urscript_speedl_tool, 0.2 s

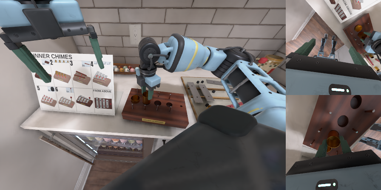R 20 330 336, 0 100 0, 58 0 -82, 40. L -166 121 211, 0 100 0, 86 0 51, 110. Base. Camera 439, 0 71 71, 100 0 0

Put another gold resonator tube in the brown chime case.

speedl(in_tool([-0.001, 0.000, 0.034, 0.02, -0.03, 0.00]), a=5) # right
rq_move(171) # right
speedl(in_tool([0.000, 0.000, 0.000, 0.00, 0.00, 0.00]), a=5) # left
rq_move(0) # left
set_base([0.000, 0.000, 0.00])
